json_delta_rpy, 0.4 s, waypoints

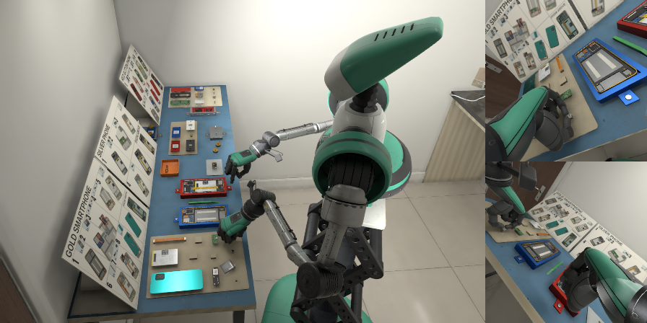R 417 -103 924, 31 31 -90, 65 62 44, 0, tips 21 44 80, 17 47 124, 6 44 74, -10 40 66, -22 39 59. L 352 134 865, 0 0 -100, -90 -44 0, 0, tips 18 -36 106, 20 -54 108, 7 -43 69, -10 -40 62, -22 -40 56. Base. Camera 88 1031 1941, 19 -76 -62, -97 -26 2

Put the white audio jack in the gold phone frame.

{"right": {"position": {"x": -0.1, "y": 0.1, "z": 0.1}, "thumb": {"thumb_x": 0.0, "thumb_y": 0.1, "thumb_z": -0.4}, "index": {"index_x": 0.0, "index_y": -0.1, "index_z": 0.0}, "middle": {"middle_x": 0.0, "middle_y": 0.0, "middle_z": -0.1}, "ring": {"ring_x": 0.0, "ring_y": 0.0, "ring_z": 0.1}, "little": {"little_x": 0.0, "little_y": 0.0, "little_z": -0.1}}, "left": {"position": {"x": 4.7, "y": -7.4, "z": 15.1}, "rotation": {"roll": -0.6, "pitch": -0.2, "yaw": -13.9}, "thumb": {"thumb_x": 0.5, "thumb_y": -2.6, "thumb_z": -1.2}, "index": {"index_x": 0.3, "index_y": 2.3, "index_z": -1.2}, "middle": {"middle_x": 0.0, "middle_y": 0.0, "middle_z": -0.1}, "ring": {"ring_x": -0.1, "ring_y": 0.0, "ring_z": 0.6}, "little": {"little_x": 0.2, "little_y": -0.1, "little_z": 0.0}}, "base": {"forward": 0.0, "left": -0.1, "turn_left": 0.0}}
